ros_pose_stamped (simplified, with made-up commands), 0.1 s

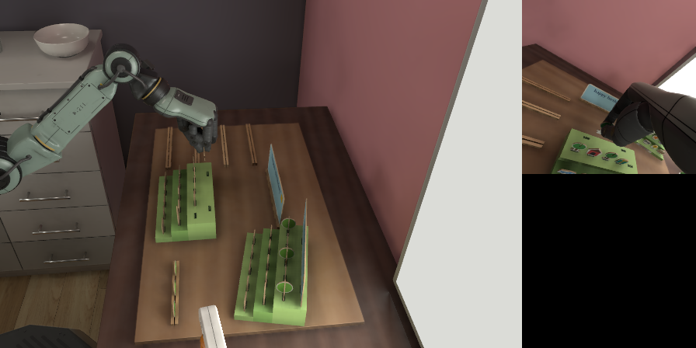R 525 -336 154, 9 -9 -99, 50 -85 13, 0, tips 19 47 148, 22 62 150, 8 54 75, -13 52 67. Base. Camera -143 -947 797, 65 43 -63, 58 -82 3
pose: {position: {x: 0.5251, y: -0.3359, z: 0.1538}, orientation: {x: 0.962, y: 0.264, z: 0.033, w: 0.058}}
gripper: {position: 0.0000}
thumb: {thumb_x: 0.0191, thumb_y: 0.0468, thumb_z: 0.1480}
index: {index_x: 0.0224, index_y: 0.0618, index_z: 0.1502}
middle: {middle_x: 0.0083, middle_y: 0.0541, middle_z: 0.0754}
ring: {ring_x: -0.0134, ring_y: 0.0520, ring_z: 0.0671}
base: {forward: 0.0000, left: 0.0000, turn_left: 0.000}

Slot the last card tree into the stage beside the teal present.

pose: {position: {x: 0.4798, y: -0.3624, z: 0.1537}, orientation: {x: 0.963, y: 0.263, z: 0.030, w: 0.058}}
thumb: {thumb_x: 0.0213, thumb_y: 0.0587, thumb_z: 0.1440}
index: {index_x: 0.0241, index_y: 0.0495, index_z: 0.1455}
middle: {middle_x: 0.0084, middle_y: 0.0541, middle_z: 0.0753}
